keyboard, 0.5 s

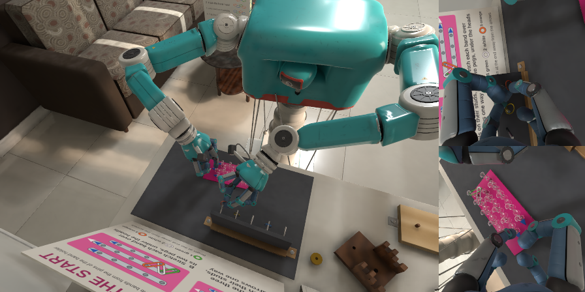R -51 609 384, 49 85 -17, -81 52 25, 6, tips 0 0 123, 20 0 91, 0 19 91, -19 0 91. L -16 588 255, -69 52 -50, -24 50 84, 0, tips 0 3 121, 19 0 91, 0 -8 123, -19 0 91. Base. Camera 649, -5 80 60, 100 6 0

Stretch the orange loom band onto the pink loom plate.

L> d11 r6 w25 i35 q21 j13
